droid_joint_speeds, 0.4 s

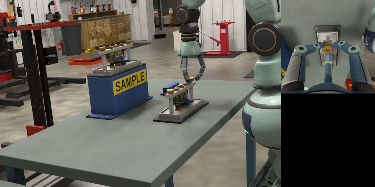R joints 30 3 138 8 33 -160, 251 -152 116, 0 1 -100, -56 83 1, 30, tips 0 -23 146, 20 11 146, -20 12 146. Torso joints 272. Base. Camera 262 1411 438, 12 -96 -23, -99 -11 -8

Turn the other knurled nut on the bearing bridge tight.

[0.00, 0.00, 0.00, 0.00, 0.00, -0.11, 0.82, 0.000, 0.011, 0.000, -0.010, -0.005, 0.002, 0.011, -0.003, 0.003, 0.000, 0.000, 0.000, 0.000]
